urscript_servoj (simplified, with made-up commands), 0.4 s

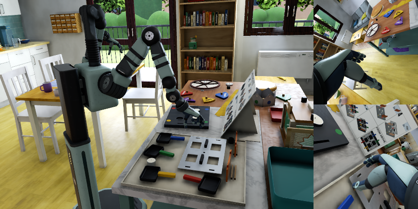R joints 148 14 -39 133 -15 24 -7, 385 -425 927, 1 0 -100, 86 -51 1, 62, tips 13 2 105, 20 77 106, 5 77 105, -8 34 55. L joints 161 -7 -86 110 -78 -31 -15, 346 423 1200, 0 0 -100, -100 0 0, 81, tips 13 10 103, 18 -89 104, 3 -89 105, -11 -90 102. Torso joints 719. Base. Camera -368 -1379 1518, 46 81 -36, 86 -51 -5
right: servoj([2.5880, 0.2462, -0.6826, 2.3299, -0.2644, 0.4198, -0.1284])
right: rq_move(57)
right: set_thumb([0.013, 0.002, 0.105])
right: set_index([0.020, 0.077, 0.106])
right: set_middle([0.005, 0.077, 0.105])
right: set_ring([-0.008, 0.034, 0.055])
left: servoj([2.8014, -0.1255, -1.4954, 1.9175, -1.3599, -0.5430, -0.2567])
left: rq_move(0)
left: set_thumb([0.013, 0.010, 0.103])
left: set_index([0.018, -0.089, 0.104])
left: set_middle([0.003, -0.089, 0.105])
left: set_ring([-0.011, -0.090, 0.102])
set_torso([0.719])
set_base([0.000, 0.000, 0.0000])

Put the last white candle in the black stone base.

right: servoj([2.7067, 0.4132, -1.1000, 2.4272, -0.5505, 0.4094, -0.5501])
right: rq_move(56)
left: servoj([2.8005, -0.1250, -1.4929, 1.9130, -1.3594, -0.5427, -0.2525])
set_base([0.000, 0.000, -0.0002])
